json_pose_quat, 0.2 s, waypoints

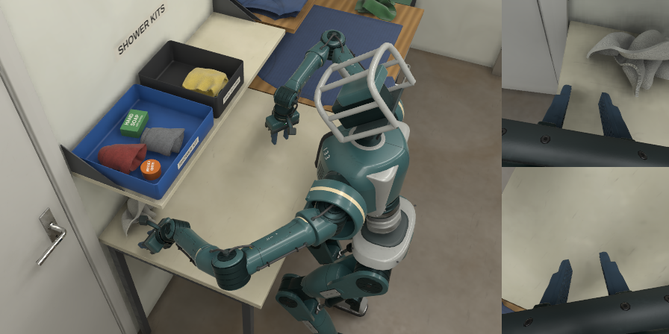R 346 -156 912, 8 -5 -100, 57 82 0, 40. L 598 359 821, 68 -5 -73, -8 -100 -1, 40. Base. Camera -107 1062 2255, 28 -59 -76, -91 -41 -1
{"right": {"position": [0.346, -0.156, 0.912], "rotation": [0.044, 0.298, 0.954, -0.015], "gripper": 0.040}, "left": {"position": [0.598, 0.359, 0.821], "rotation": [0.011, 0.929, -0.036, 0.368], "gripper": 0.040}, "base": [0.000, 0.000, 0.000]}

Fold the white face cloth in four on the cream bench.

{"right": {"position": [0.346, -0.156, 0.913]}, "left": {"position": [0.602, 0.360, 0.821], "rotation": [0.011, 0.929, -0.035, 0.369]}}
